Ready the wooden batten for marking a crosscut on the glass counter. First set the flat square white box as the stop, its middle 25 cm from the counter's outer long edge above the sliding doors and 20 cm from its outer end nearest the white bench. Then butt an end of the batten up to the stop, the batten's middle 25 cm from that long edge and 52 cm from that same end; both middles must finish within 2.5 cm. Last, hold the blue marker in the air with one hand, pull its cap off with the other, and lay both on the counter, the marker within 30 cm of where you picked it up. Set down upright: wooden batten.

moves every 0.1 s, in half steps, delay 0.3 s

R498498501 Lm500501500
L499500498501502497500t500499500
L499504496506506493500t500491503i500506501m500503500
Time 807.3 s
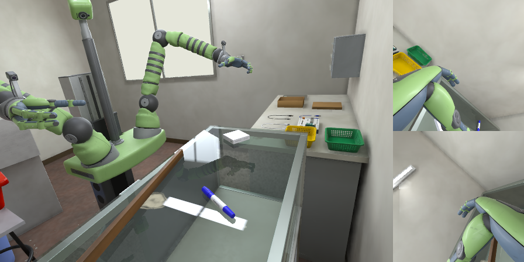C521 R419523371599513506505503400118t515472641i523610644m506610644e286499447 L542524513474520405405476521118t515527641i523390644m506390644e446475597

L498510488512516487500t500498501i500503500
L497518480521526477500t500499501i500503500m500503500
L497526469528536466500
R501500502 L494532462531544457500
L493536458530550448500
L491540454528554445500
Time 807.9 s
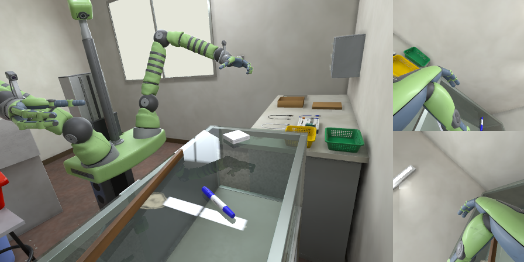C521 R419523371599513506505503400118t515472641i523610644m506610644e286499447 L541525511470527409405480526116t515524642i523394644m506393644e449476596

L489540453525556442500
L489542453521558441500
L487542454519560442500
L487544454517560442500
L484544452515562443500
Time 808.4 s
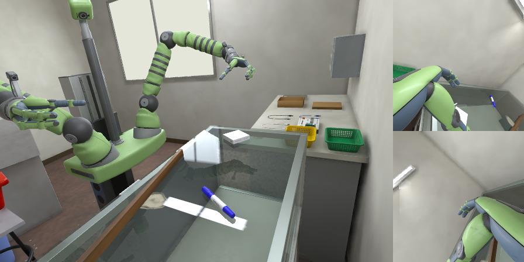C521 R419523371599513506505503400118t515472641i523610644m506610644e286499447 L539534504456556430416503554114t515523642i523394644m506394644e459479592

R498498501 L484544452513562444500
L483544453511564445500
L483544453510564447500
L481546454510566447500
L481546456508566448500
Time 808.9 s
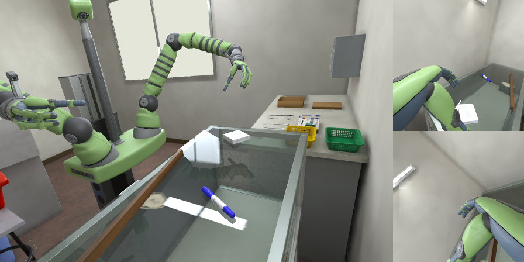C521 R419524371599513506505503400118t515472641i523610644m506610644e286499447 L537545496460580456451522584114t515523642i523394644m506394644e468483585

L481548456507568450500
L479548456505570451500
L479548456504572454500
L480550458502572454500
L480550458501572457500
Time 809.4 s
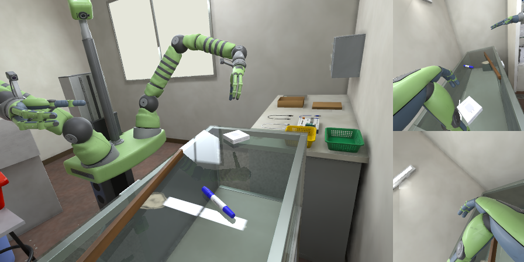C521 R419524371599513506505503400118t515472641i523610644m506610644e286499447 L535554489475593475496525597114t515523642i523394644m506394644e476487578

L480552458501572457500
L480552458498574460500
L481554460496574461500
L485558465493570464500
L489560470489564470500
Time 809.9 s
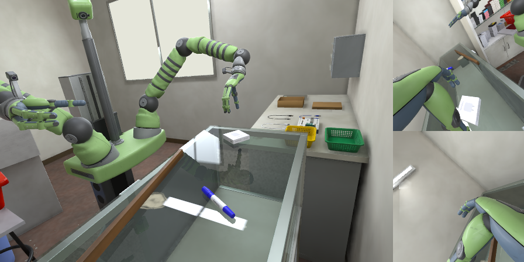C521 R419524371599513506505503400118t515472641i523610644m506610644e286499447 L532564480496599484549516586114t515523642i523394644m506394644e483492570

L493554477485552478500
L499544485487538488500
L500528494491522493500
L501514497
L500506500497504499500
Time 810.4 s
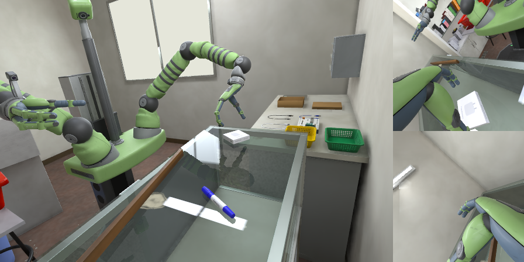C521 R419524371599513506505503400118t515472641i523610644m506610644e286499447 L530577472513596477587501550114t515523642i523394644m506394644e488498563

hold
hold
hold
hold
hold
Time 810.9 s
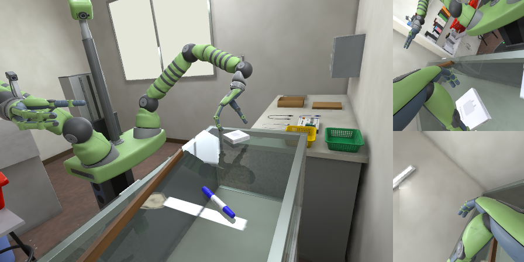C521 R419524371599513506505503400118t515472641i523610644m506610644e286499447 L531581470513595472591500541114t515523642i523394644m506394644e490501562

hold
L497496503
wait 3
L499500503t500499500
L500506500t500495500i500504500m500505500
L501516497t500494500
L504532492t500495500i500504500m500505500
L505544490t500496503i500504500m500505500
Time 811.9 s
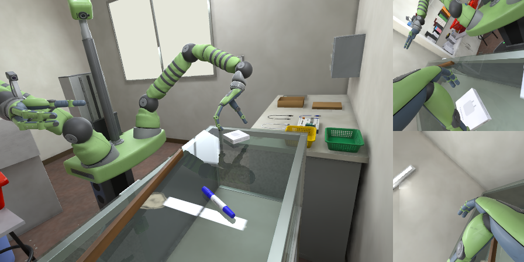C521 R419524371599513506505503400118t515472641i523610644m506610644e286499447 L531580470513595472591500541114t515523642i523394644m506394644e490501563

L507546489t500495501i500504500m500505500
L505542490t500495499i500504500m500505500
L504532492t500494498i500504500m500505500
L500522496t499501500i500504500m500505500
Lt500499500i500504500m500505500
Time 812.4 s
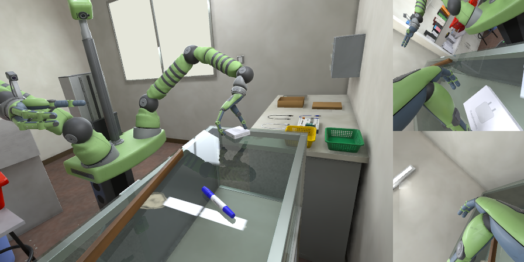C521 R419524371599513506505503400118t515472641i523610644m506610644e286499447 L531586469513595472591500541100t515516645i523400644m506401644e493504561

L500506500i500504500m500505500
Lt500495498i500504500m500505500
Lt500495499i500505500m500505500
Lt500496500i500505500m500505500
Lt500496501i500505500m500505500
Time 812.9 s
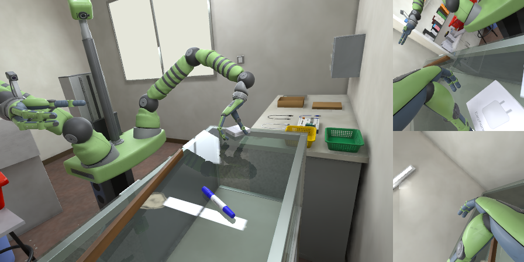C521 R419524371599513506505503400118t515472641i523610644m506610644e286499447 L532591467513595472591500541089t515513644i523407644m506410644e494506559

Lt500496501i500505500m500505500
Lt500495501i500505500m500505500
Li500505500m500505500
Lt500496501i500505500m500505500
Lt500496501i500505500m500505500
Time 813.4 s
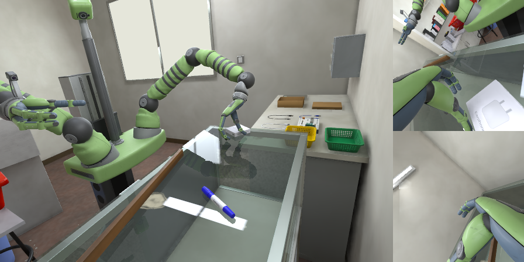C521 R419524371599513506505503400118t515472641i523610644m506610644e286499447 L532592467513595472591500541076t515506644i523414644m506417644e494506559

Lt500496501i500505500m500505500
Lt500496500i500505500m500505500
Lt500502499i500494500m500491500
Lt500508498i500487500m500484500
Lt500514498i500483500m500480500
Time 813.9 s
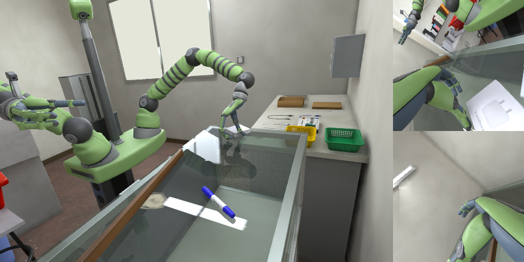C521 R419524371599513506505503400118t515472641i523610644m506610644e286499447 L532592467513595472591500541060t515499645i523423644m506426644e494506559

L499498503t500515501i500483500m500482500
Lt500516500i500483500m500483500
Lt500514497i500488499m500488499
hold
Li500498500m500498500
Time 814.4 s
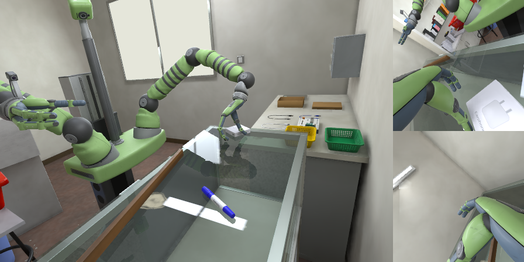C521 R419524371599513506505503400118t515472641i523610644m506610644e286499447 L532592467513595472591500541089t515510645i523406644m506406644e494506559

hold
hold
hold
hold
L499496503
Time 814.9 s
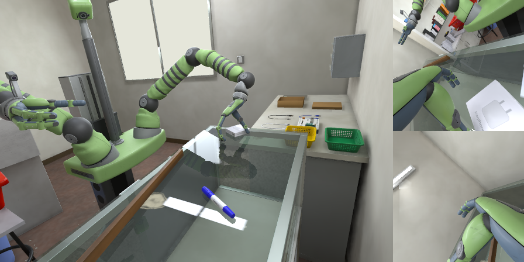C521 R419524371599513506505503400118t515472641i523610644m506610644e286499447 L532592467513595472591500541115t515524642i523394644m506394644e494506559

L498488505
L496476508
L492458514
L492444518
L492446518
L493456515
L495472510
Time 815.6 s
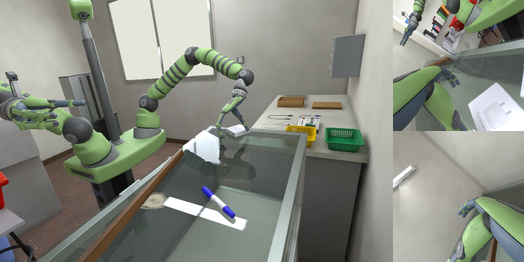C521 R419524371599513506505503400118t515472641i523610644m506610644e286499447 L532588468513595472591500541115t515524642i523394644m506394644e493505560

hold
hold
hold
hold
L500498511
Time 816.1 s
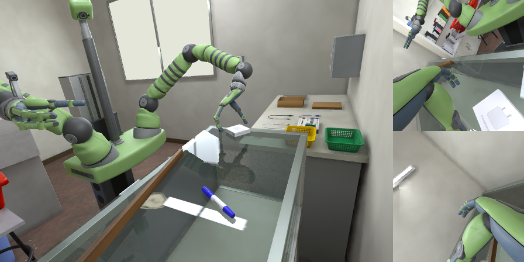C521 R419524371599513506505503400118t515472641i523610644m506610644e286499447 L531581470513595472591500541115t515524642i523394644m506394644e491501563

L505498524e495492508
L510498545
L516500567
L519500580
L521500584
L518498570
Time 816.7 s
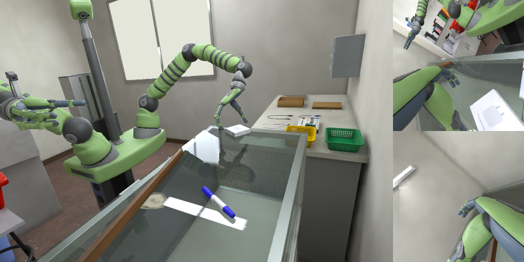C521 R419524371599513506505503400118t515472641i523610644m506610644e286499447 L531581473513595471591500541115t515524642i523394644m506394644e490500564

L511498553
L506498532
hold
L501498508
hold
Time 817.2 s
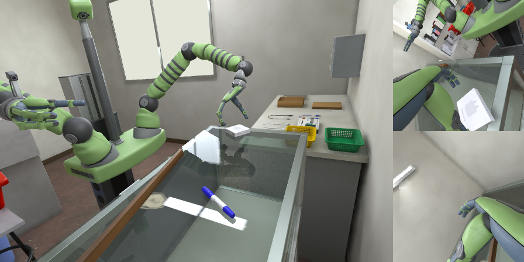C521 R419524371599513506505503400118t515472641i523610644m506610644e286499447 L535581488513595471591500541115t515524642i523394644m506394644e488498572

hold
hold
L500506500t500496501i500502500m500503500
L500516496t500492501i500504500m500505500
L503532490i500504500m500505500
L506544487t500495500i500504500m500505500
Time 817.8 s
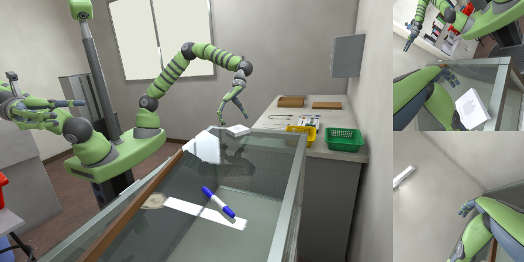C521 R419524371599513506505503400118t515472641i523610644m506610644e286499447 L536581489513595472591500541115t515524642i523394644m506394644e488498573

L506546487t500497503i500504500m500505500
L505540490t500496500i500504500m500505500
L504530492i500504500m500505500
L502522495t500495498i500504500m500505500
Li500504500m500505500
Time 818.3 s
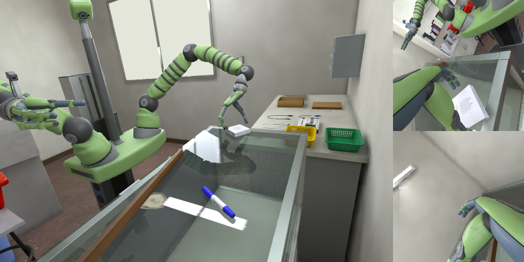C521 R419524371599513506505503400118t515472641i523610644m506610644e286499447 L537587487513595472591500541100t515516644i523400644m506402644e491501571

Li500504500m500505500
L498502501i500505500m500505500
Lt500500499i500505500m501500500
Li500505500
Lt500497501i501500500
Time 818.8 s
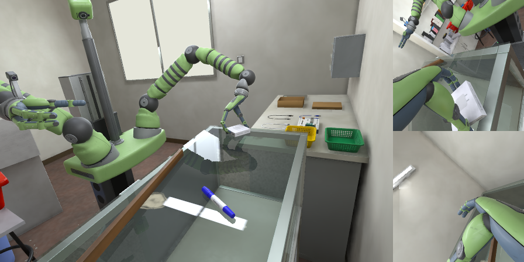C521 R419523371599513506505503400118t515472641i523610644m506610644e286499447 L537592486513595472591500541090t515513644i523406644m506410644e493503570

Lt500493502i500501500m500502500
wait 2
R503500501498498505500t500505502i500495500m500494500 L499500496500498500500t501495501i500502500
R509502501496496512500t500511502i500489500m500489500 L498498490500494500500
R523506498490492525500t500512502i500488500m500488500 L495498476500488500500
R535510496486486537500t500508503i500488500m500488500 L495500463500482500500
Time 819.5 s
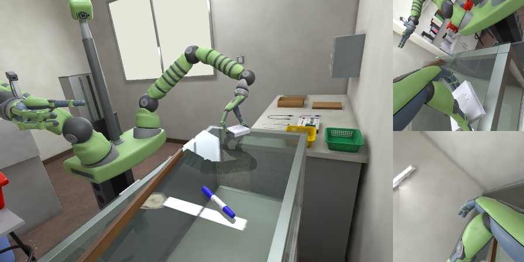C521 R419524371599513506505503400118t515472641i523610644m506610644e286499447 L537592486513595472591500541087t514512643i523410644m507409644e493503570

R549516494478482549500t500510500i500488500m500488500 L494500445498474501500
R559520493472478557500t500508499i500488500m500488500 L495500429498466501500
R566524493465474562500i500488500m500488500 L495500417498460501500
R570526493462472563500t500505500i500488500m500488500 L492500409500454500500
R574528494459470562500t500508499i500488500m500488500 L492498403500452500500
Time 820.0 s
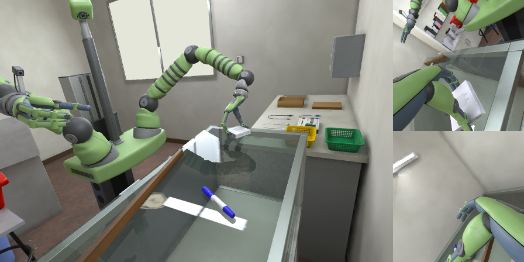C521 R424526371595531511512498401090t515487645i523592644m506592644e291495444 L537592481515595473587500549087t515511643i523409644m507409644e492503568

R577530495457468561500t500509500i500495500m500495500 L492498403498452501500
R579532494456466559500t500507501i500495500m500495500 L492498411497456499500
R581534495458464558500t500510501 L494498421497462499500
R586536496459460556500t500510501 L495498434497468499500
R586538496463458554500t500502500i500497499m500498499 L496498448498474501500
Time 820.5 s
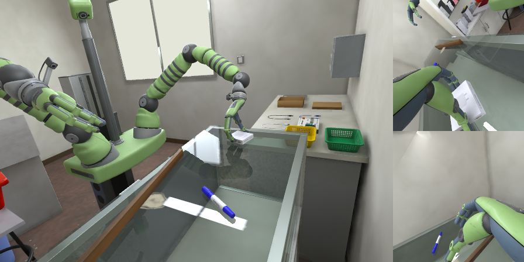C521 R437534369570570514535483408062t515497645i523574644m506574644e308485436 L536592463522595479569500573087t515511643i523409644m507409644e490501559

R582536497467458549500t500510502i499492498m500495499 L496498465498482501500
R574532498470460545500t500503500i500501500m500500501 L498500477
R570528499472460540500t500508501i500498500m500499500e666458545 L498500488500494500500
R570526499475458535500t500499499i501504501m500503500
R573532496477456534500
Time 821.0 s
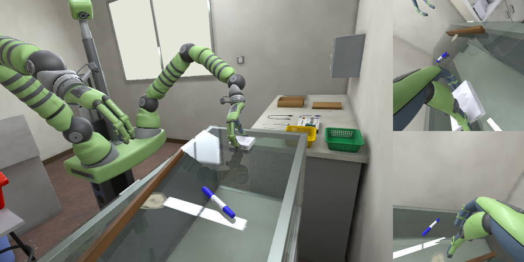C521 R451544367536593507565480427046t515508646i523568643m506570643e333477428 L536592450527595484551500586087t515511643i523409644m507409644e488500551

R581542495480450533500
R592552495481442535500
R602560494483436534500
R609566494486430531500
R612570492489426523500
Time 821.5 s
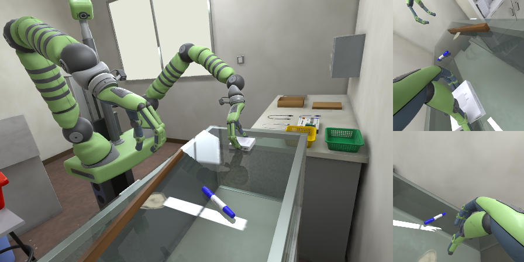C521 R463550366512599497585488449044t515511646i523570644m506572643e364472436 L536592449527595485549500587087t515511643i523409644m507409644e487500549

R614572492495422515500
R611574489500420506500 Lt501497501i499503500
R608574487506422500500
R595574486507428495500
R574572487504438492500
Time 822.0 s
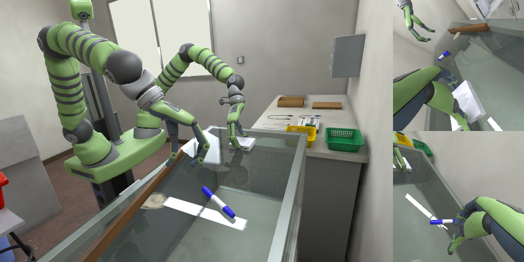C521 R485563364493599487600506497045t515511646i523571644m506572643e393482427 L536592449527595485549500587087t515511643i523409644m507409644e487500549

R550562490499450492500
R528550494495466493500
R512532498495480493500
R504518500
hold
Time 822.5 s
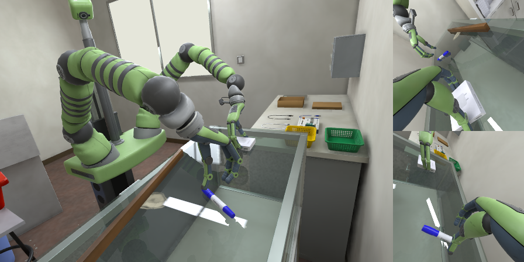C521 R502576361499599488591505540045t515511646i523571644m506572643e409502412 L536592448527595485549500587087t515511643i522409644m506409644e487500549

hold
hold
hold
hold
hold
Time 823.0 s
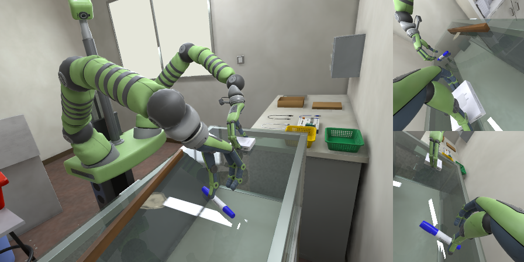C521 R505582360504599486586503551045t515511646i523571644m506572643e411505410 L536592448527595485549500587087t515511643i522410644m506409644e487500549

R497496503
hold
R497496503
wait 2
R498506501t500505500i500495500m500495500 Lt500498501i500501500m500501500
R497516499 Lt500499500i500500501m500501500
R499532496t500505500i500495500m500495500 Lt500501500i500499500m500499500
R500544494t500505500i500495500m500495500 Lt500502502i500498500m500498500
R500546494t499505500i500495500m500496500 Li500498499m500497500
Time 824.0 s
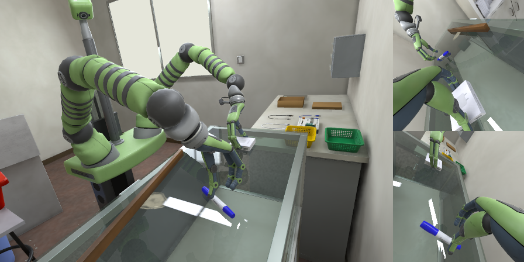C521 R505582360504599486586503551044t515511646i523571644m506572643e410505410 L536592449527595485549500587087t515511643i522409644m506409644e487500549

R500542496t499505500i500495500m500496500 Lt500503500i500497500m500497500
R499532498t500505500i500495500m500496500 Lt500509498i500491500m500491500
R499522498t500505500i500495500m500496500 Lt500510498i500490500m500490500
R498512501t500505500i500495500m500496500
Rt500505500i500495500m500495500
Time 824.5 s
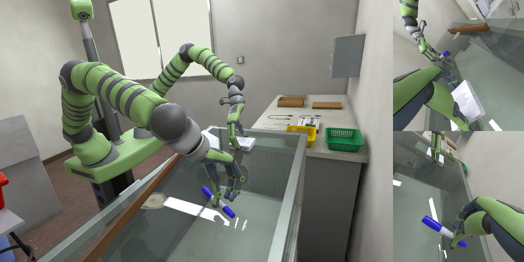C521 R505590359504599486586503551025t515521647i524561644m506563643e411508408 L536592449527595485549500587093t515514644i523406644m506406644e487500549

Rt500499500i499500500 Lt500499500
Rm500495500
Rt500504500i499497499m500500499
Rt501511500i499494498m500500499
Rt501517500i499491497m500498499
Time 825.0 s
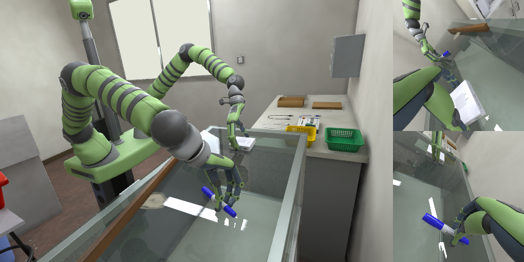C521 R506592359505599486586503551015t515525647i524556644m506556644e412509407 L536592449527595485549500587111t515523643i523397644m507396644e487500550

Rt501516500i499491497m500496499
Ri499490497
Rm500496498
R499500503 L498496501t500497500i501503500m500502500
R499490503 L498484501t500493502i501508500m500508500
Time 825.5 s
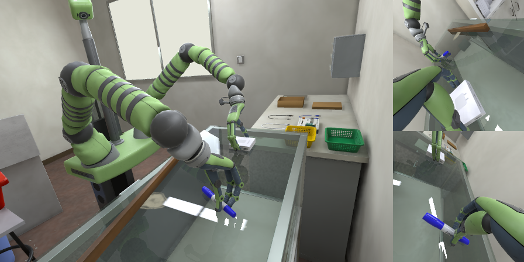C521 R505593359505599486586503550013t514528647i523555644m506556644e412509407 L536592449527595485549500587110t515521643i523397644m507396644e487500549

R497474503500498500500 L495466504498500501500t500491502i500512500m500512500e487486500
R497444510500496500500 L489438506t500490500i500512500m500512500
R498420518501494497500 L479412508495500504500i500512500m500512500
R502414544504488494500 L457394505492500512500t500496499i500512500m500512500
R504424573507484491500e481460524 L433386504488500519500t500494501i500512500m500512500
R508440608508478488500 L407386503484502527500i500512500m500512500
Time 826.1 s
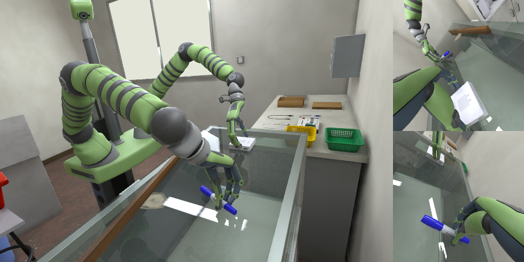C521 R505590359505599487586503551013t514528647i524555644m506556643e411508407 L536588449527595484549500587088t515511645i523409644m506408644e485498550

R513454632511474485500 L392390502481504530500t500492499i500505500m500506500
R514464646513470484500 L385396500480504531500t500495500i500505500m500505500
R517468654513468484500 L386408498480504531500t500491501
R517470656514468486500 L402434494483502528500t500488502i500502500
R517472656516468486500 L420462491486502525500t500498500i500502499m500502499
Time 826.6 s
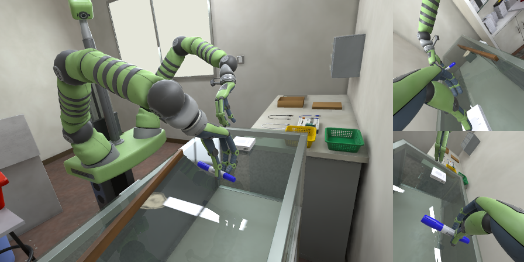C521 R507576374512599492580496560013t514528647i524555644m506556643e406499412 L522567449515596477549514586062t515503645i523427644m506426644e478490558

R517472656517468487500t503514499 L446492488490502519500t500496501i499505499m500503499
R517472654517468487500e501486521 L468512488t500496500i500499500m499500500
R517474648517470487500e508490521 L483514489t500496501i500501500m500501500
R514476634515474490500 L492510496t500491501i500503499m500502499
R511480605514480491500 Lt500499500i500499500m500499500
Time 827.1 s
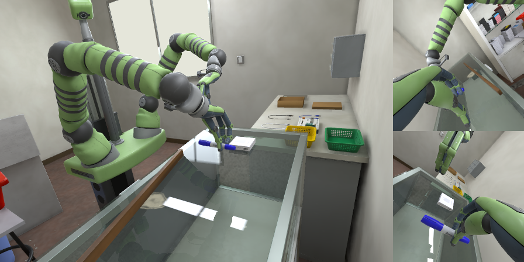C521 R511570404522597505564482575013t514528647i524555644m506556643e402493416 L503555447497594466546532583049t515494646i523431643m506430643e474486565

R506484574511486494500 Li500497501
R503490542
hold
L498498501
R497498503500498500500
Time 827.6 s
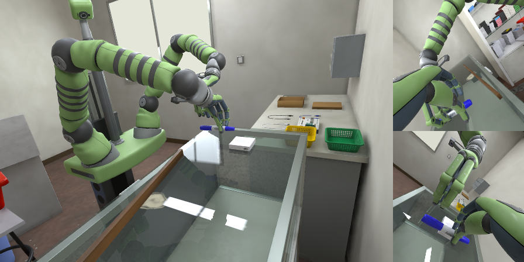C521 R515566429527595518549470582013t515528646i524555644m506556643e403492420 L501557445495593465546534582043t515488647i523431643m506430643e476487565

hold
hold
L497506499497498499500t500498500i500503500m500502500
L496514495497494499500t500495500i500505500m500505500
L495530491497492497500i500505500
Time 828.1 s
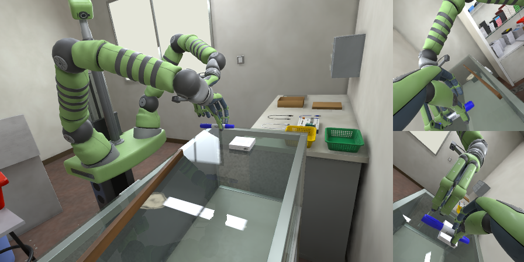C521 R515565432527594520547469583013t515528646i524555644m506556643e403492420 L501557445495593465546534582045t515489646i523429644m506429643e476487565

L493540486498490494500t500495500i500505500m500505500
L493542486498492494500t500495500i500505500m500505500
L493538488499494496500t500495500i500505500m500505500
L496530489t500495500i500505500m500505500
L497522493t500495500i500505500m500505500
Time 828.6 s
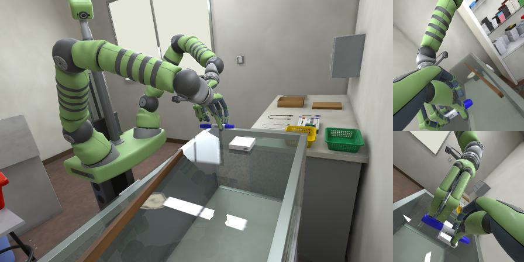C521 R515565432527594520547469583013t515528646i524555644m506556643e403492420 L500562443498593463543534584032t515483647i523436644m506435643e476487565

L498514494t499495500i500505500m500505500
L497506499t499495500i500505500m500505500
R499498503 Lt499500500i500501500m500505500
Lt501495500i500503498m500500499
Lt501489500i499506497m500501498
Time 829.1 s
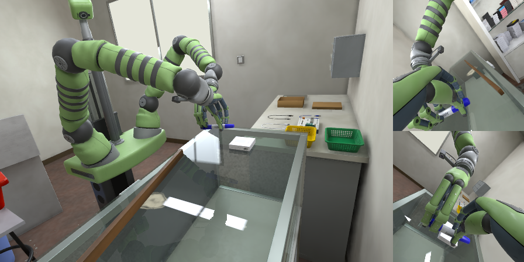C521 R515565432527594520547469583013t515528646i524555644m506556643e403492420 L500567441499593463541534584017t515476647i523444644m506443644e478489563

Lt501483500i499508497m500503498
hold
L498498501i498509497m500505499
Lm500505498
Li498510496
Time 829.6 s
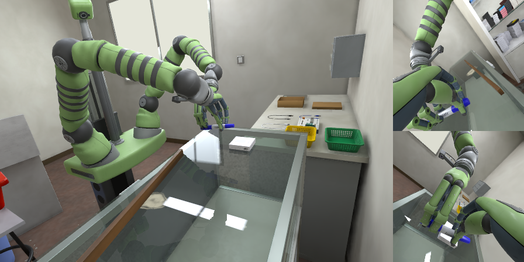C521 R515566432527594520547469583013t515527646i524555644m506556643e404492420 L500567441500593463541534584014t515473647i523445644m506444643e479489563

Rt502511500i498493497m500497499
Rt501504500i499498499m500499500
Rt500499500i500501500m500501500
Rt500499500
R498498501t500498500i500502500m500502500
Rt500498500i500502500m500503500
Rt500494500i500506500m500506500
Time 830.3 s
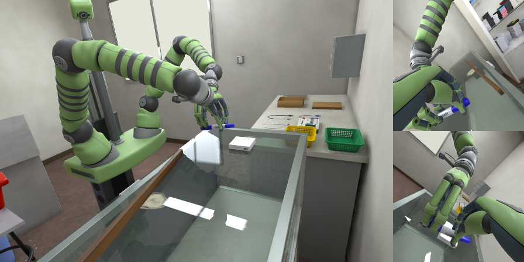C521 R515565432527594520547469583015t514526646i523556644m506557643e404492420 L500567441499593463541534584013t515473647i523445643m506444643e479489563

Rt501495500m500504500
Rm500501500
hold
Ri500500499
Lt503486499i499508497
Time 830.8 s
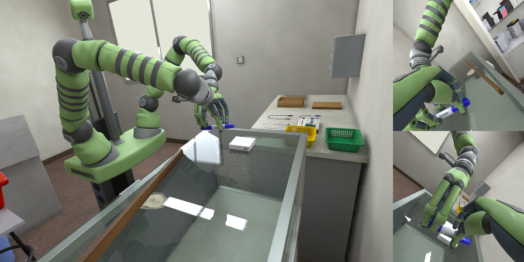C521 R515565432527594520547469583026t514521647i523561644m506563643e404492420 L500567441500593463541534584013t514473647i523445643m506444643e479489563

hold
hold
hold
hold
R496484501500502500500t500494500i500506501m500506501
R496470500500504500500t500489499i500510500m500511500
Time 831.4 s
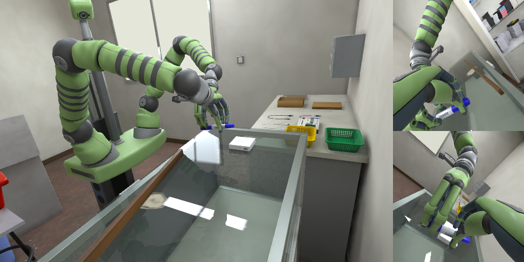C521 R515565432527594520547469583027t515520647i523562643m506562643e404492420 L500567441500593463541534584013t515473646i523445644m506444643e479489563

R490444497500506500500
R484428491500510500500
R470432481500518500500t500497500
R452450469500528500500
R429480452503538501500
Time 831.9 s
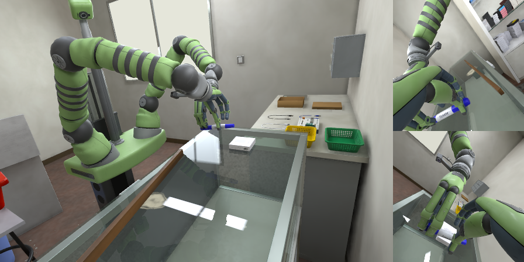C521 R514561431527594519549469582045t515512646i523572644m506572643e402490420 L500567441500593463541534584013t516473646i523445644m506444643e479489563

R405506435503548501500
R388526422503556501500
R377536416503562501500
R372540413503566501500
R368542410503566501500
